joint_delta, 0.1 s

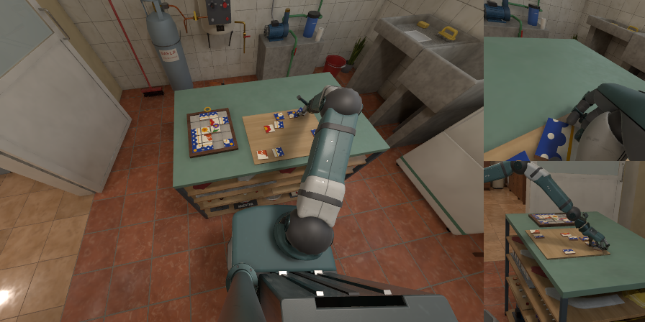R joints 19 59 76 2 37, 767 -213 12, 31 28 -91, 67 -75 0, 30, tips 15 15 109, 16 77 109, 6 43 71. Torso joints 608. Base. Camera 6 172 723, 50 -1 -87, -2 -100 0

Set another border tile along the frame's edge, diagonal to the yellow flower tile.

R499501484527465499t500500499i500500499m500500500 B500500500
